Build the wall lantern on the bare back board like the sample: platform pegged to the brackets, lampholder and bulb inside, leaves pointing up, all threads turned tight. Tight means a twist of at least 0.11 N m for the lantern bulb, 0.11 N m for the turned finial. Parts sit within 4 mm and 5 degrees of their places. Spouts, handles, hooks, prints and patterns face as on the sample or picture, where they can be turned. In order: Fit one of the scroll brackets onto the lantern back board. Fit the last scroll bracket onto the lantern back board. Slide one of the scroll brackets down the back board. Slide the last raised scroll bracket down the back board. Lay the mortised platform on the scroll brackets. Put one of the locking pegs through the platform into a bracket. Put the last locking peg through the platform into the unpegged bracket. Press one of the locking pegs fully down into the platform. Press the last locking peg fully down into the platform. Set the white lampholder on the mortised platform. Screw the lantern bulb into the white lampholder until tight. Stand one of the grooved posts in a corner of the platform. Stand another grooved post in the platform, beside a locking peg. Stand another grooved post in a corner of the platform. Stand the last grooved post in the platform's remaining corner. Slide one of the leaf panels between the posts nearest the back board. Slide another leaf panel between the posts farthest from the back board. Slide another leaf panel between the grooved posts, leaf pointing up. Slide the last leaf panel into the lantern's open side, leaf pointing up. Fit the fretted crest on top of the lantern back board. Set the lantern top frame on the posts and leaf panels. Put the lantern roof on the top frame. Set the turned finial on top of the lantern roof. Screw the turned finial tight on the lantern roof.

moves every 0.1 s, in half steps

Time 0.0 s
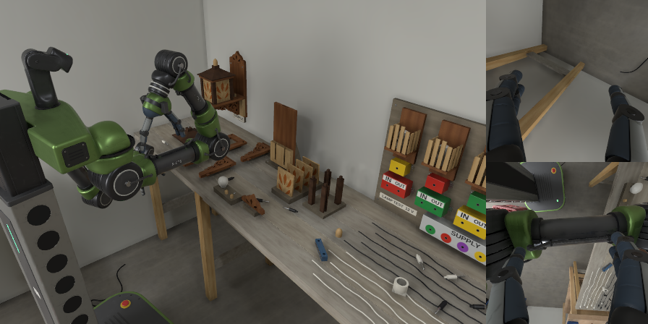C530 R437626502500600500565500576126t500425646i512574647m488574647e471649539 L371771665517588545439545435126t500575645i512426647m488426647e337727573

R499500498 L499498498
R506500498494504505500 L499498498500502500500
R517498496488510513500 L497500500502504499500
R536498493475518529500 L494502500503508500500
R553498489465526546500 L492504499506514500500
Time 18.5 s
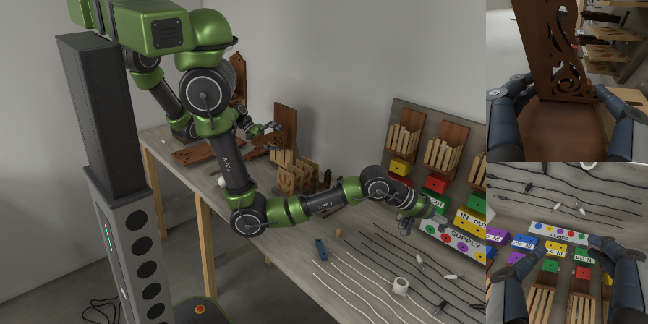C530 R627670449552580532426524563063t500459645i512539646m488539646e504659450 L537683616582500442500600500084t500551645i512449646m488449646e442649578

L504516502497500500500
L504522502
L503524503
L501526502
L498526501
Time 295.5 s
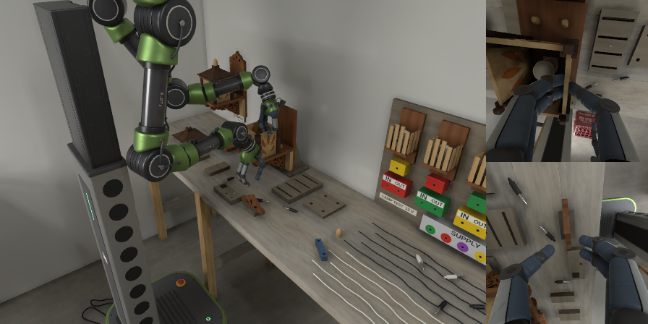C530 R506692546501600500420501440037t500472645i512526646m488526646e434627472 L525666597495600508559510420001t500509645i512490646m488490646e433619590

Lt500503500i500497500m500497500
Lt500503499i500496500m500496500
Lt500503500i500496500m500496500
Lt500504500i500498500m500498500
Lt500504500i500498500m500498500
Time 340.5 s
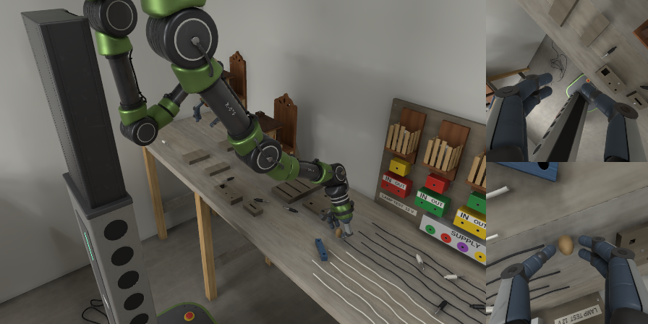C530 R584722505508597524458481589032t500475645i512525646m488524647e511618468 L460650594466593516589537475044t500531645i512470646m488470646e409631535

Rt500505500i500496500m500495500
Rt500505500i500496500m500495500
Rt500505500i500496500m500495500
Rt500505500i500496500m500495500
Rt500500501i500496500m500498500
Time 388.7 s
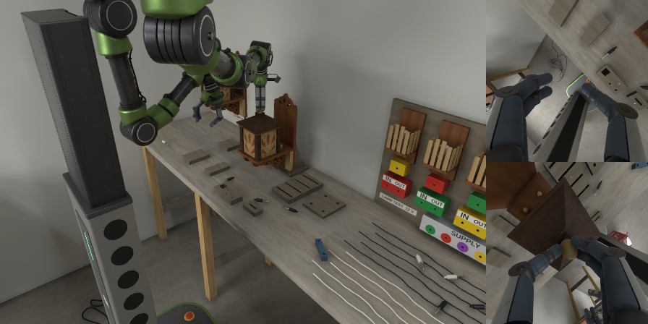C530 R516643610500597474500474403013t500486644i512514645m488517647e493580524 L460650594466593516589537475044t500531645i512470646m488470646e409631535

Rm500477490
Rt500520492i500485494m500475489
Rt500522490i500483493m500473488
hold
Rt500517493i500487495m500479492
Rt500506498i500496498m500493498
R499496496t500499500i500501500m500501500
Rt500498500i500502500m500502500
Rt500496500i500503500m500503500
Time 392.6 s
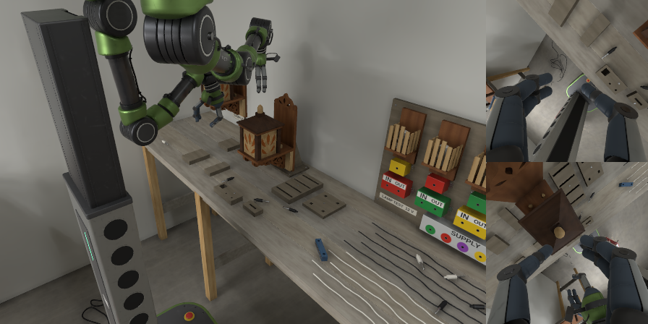C530 R516623610504597474516474405042t500470646i512528647m488530647e493577525 L460650594466593516589537475044t500531645i512470646m488470646e408631535

R496556493500442500500t500507498i500493498m500495499
R496554493501442502500t500502500i500499500m500497500
R496554493501442502500t500506499i500496499m500495499
R496556493501452502500t500499501i500502501m500499501
R496558493500462500500i500502500
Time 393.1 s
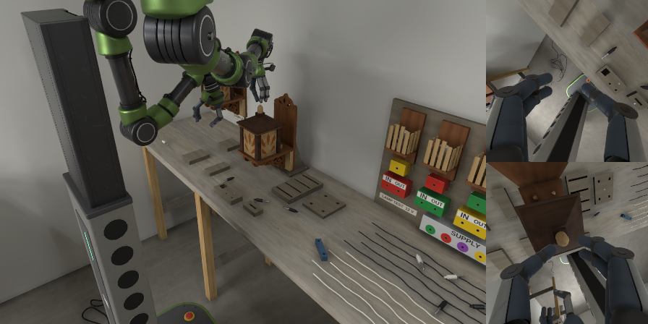C530 R515634609513597477550474417033t500475645i512524646m488525646e494579524 L460650594466593516589537475044t500531645i512470646m488470646e408631535

R498554494m500501500
R499546496
R499530496t500499500
R499516496
hold
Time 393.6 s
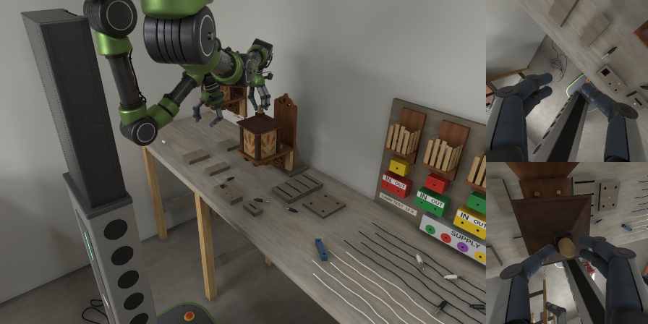C530 R515642609515596479557474422037t500473646i512527646m488526646e494579524 L460650594466593516589537475044t500531645i512470646m488470646e408631535

hold
hold
hold
Rt500505500i500495500m500496500
hold
Rt500505500m500496500
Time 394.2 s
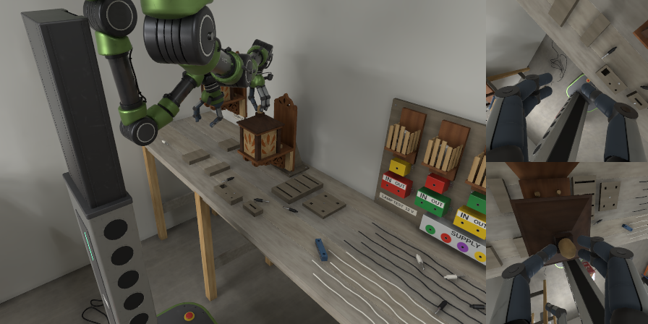C530 R515643609515597479557474422030t500476646i512523646m488523646e494579524 L460650594466593516589537475044t500531645i512470646m488470646e408631535

Rt500505500i500495500m500496500
Rt500505500i500496500m500496500
Rt500505500i500495500m500496500
Rt500505500i500495500m500496500
Rt500500499i500495500m500496500
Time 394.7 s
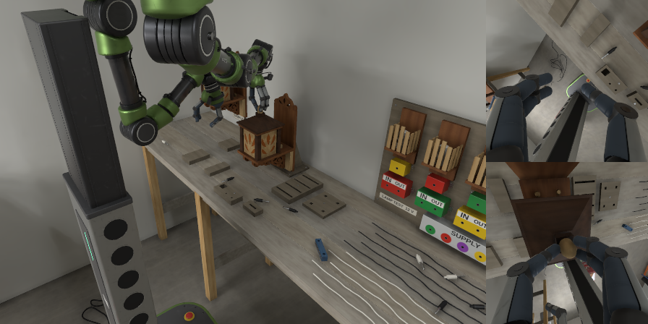C530 R515643609515597479557474422019t500482646i512517647m488518646e494579524 L460650594466593516589537475044t500531645i512470646m488470646e408631535

Ri500495500m500496500
Rt500506498i500497499m500498499
Rt500517494i500491496m500491497
Rt500526489i500484493m500485494
Rt500526487i500481491m500482492
Rm500481492
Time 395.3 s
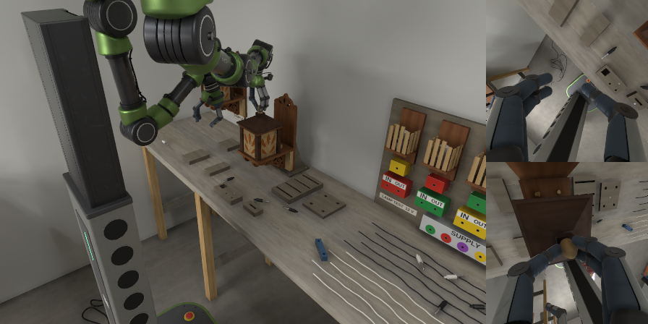C530 R515643609515597479557474422014t500485645i512515646m488517646e494579524 L460650594466593516589537475044t500531645i512470646m488470646e408631535

Rt500524488i500480491
Rm500480492
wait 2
R499498496
R499502496
R500502494503508500500
R500500494503520500500
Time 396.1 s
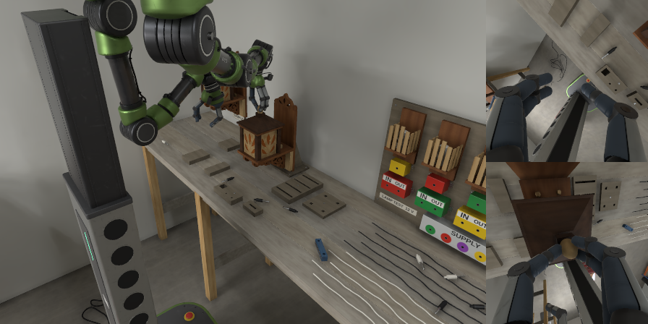C530 R515643609515597479557474422014t500485644i512515646m488517646e494579524 L460650594466593516589537475044t500531645i512470646m488470646e408631535

R502500496503538500500
R502500496500554500500
R502500496500554500500
R502500496500546500500t500523489i500481492m500479491
R499500496500530500500
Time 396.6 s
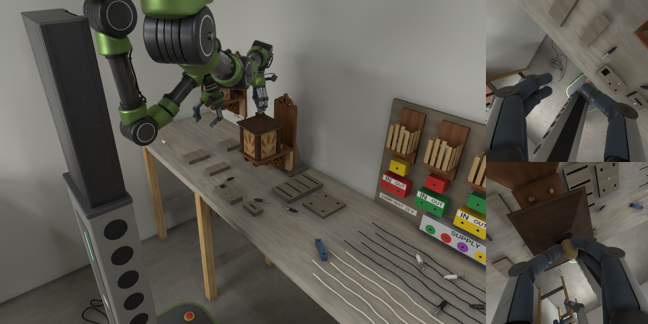C530 R516643610508597476533475409012t500486644i512514646m488518647e493581523 L460650594466593516589537475044t500531645i512470646m488470646e409631535

Rt500521490i500483492m500477489
R498500494
hold
hold
R497500497499496498500
R497500500499490498500
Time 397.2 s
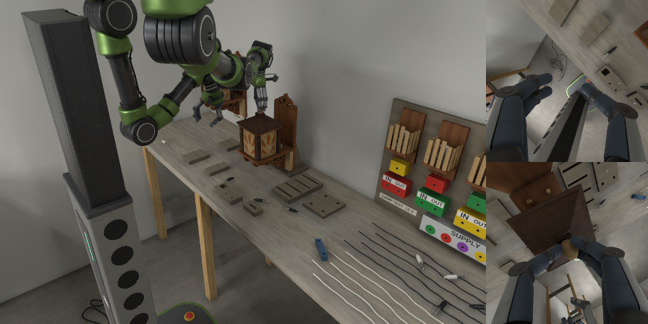C530 R516643609507597476527475407012t500486644i512513645m488519647e493581523 L460650594466593516589537475044t500531645i512470646m488470646e408631535

R498498501500486500500
R498498501500486500500
R498498501500490500500
R500498500
hold
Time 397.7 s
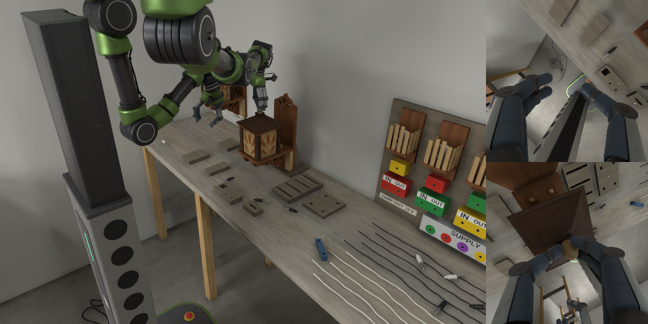C530 R516643610508597476533475409012t500487643i512513645m488519647e494578524 L460650594466593516589537475044t500531645i512470646m488470646e409631535

Rt500520491m500475488
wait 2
Rt500510496i500491497m500487495
R499498496t500501500i500499500m500499500
R499498496500498500500t500499500i500501500m500501500
Rt500497500i500502500m500502500
Rt500496500i500503499m500502499
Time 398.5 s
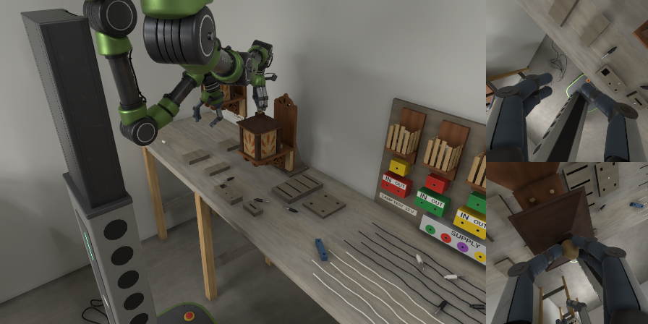C530 R516643610509597476534475410016t500485644i512516646m488522647e494578524 L460650594466593516589537475044t500531645i512470646m488470646e409631535

Rt500490500i500509499m500506499
Rt500482501i500520500m500516499
Rt500482501i500521500m500516499
Rt500487501i500513501m500509500
hold
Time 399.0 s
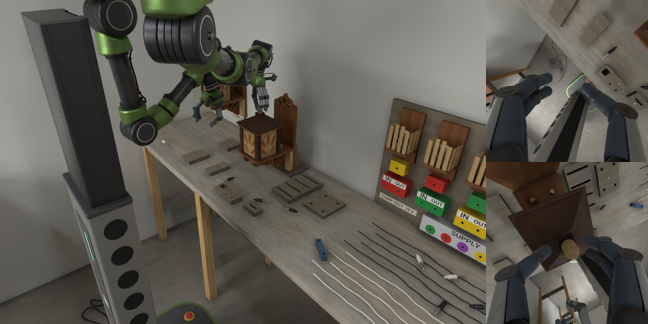C530 R516643611509597476535475410053t500466645i512536646m488537646e494578524 L460650594466593516589537475044t500531645i512470646m488470646e408631535

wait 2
Rm500499500
hold
R499488496
R499472496
R499448496
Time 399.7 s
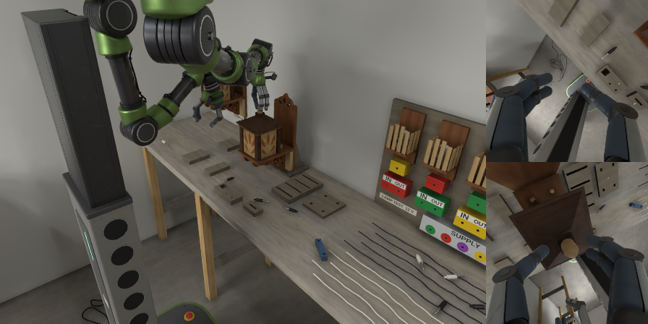C530 R516641611509597476535475410055t500464645i512536647m488536646e494578524 L460650594466593516589537475044t500531645i512470646m488470646e408631535

R499424496
R499408493
R499400493
R499406493
R499420496
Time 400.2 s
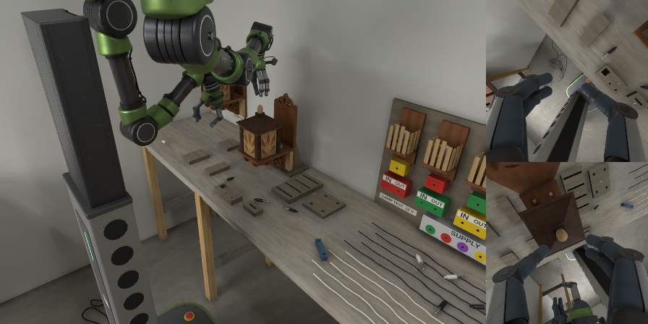C530 R516626610509597476535475410055t500464645i512536647m488536646e494578524 L460650594466593516589537475044t500531645i512470646m488470646e408631535

R499444496
R499466496
hold
hold
hold
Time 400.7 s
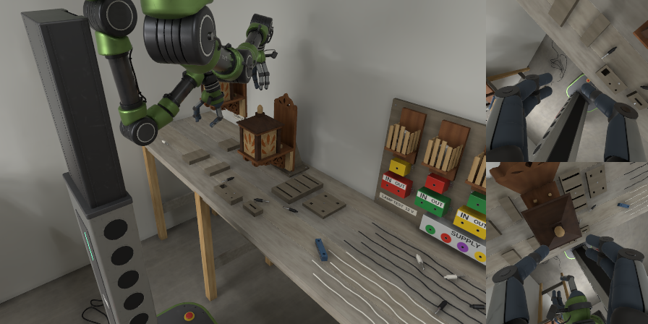C530 R516619610509597476535475410055t500464645i512536647m488536646e494576525 L460650594466593516589537475044t500531645i512470646m488470646e409631535

hold
hold
hold
hold
hold
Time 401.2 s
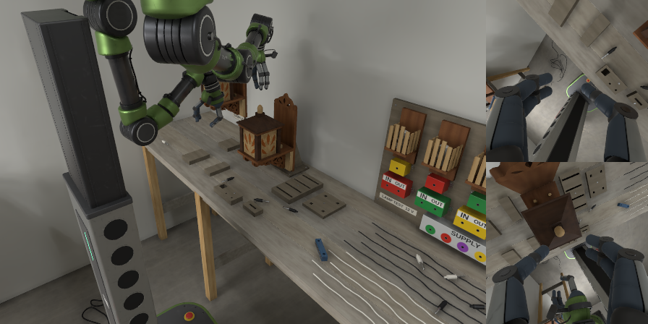C530 R516619610509597476535475410055t500464645i512536647m488536646e494576525 L460650594466593516589537475044t500531645i512470646m488470646e408631535

hold
hold
hold
hold
hold
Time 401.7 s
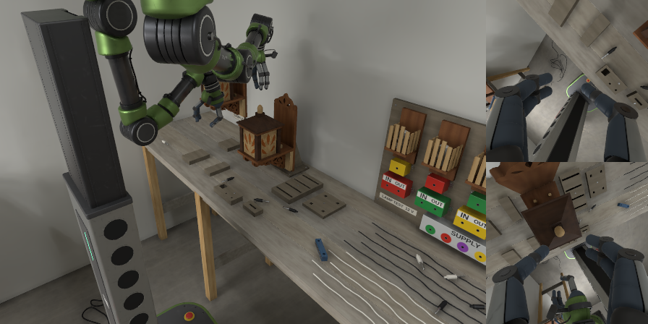C530 R516619610509597476535475410055t500464645i512536647m488536646e494576525 L460650594466593516589537475044t500531645i512470646m488470646e408631535

done
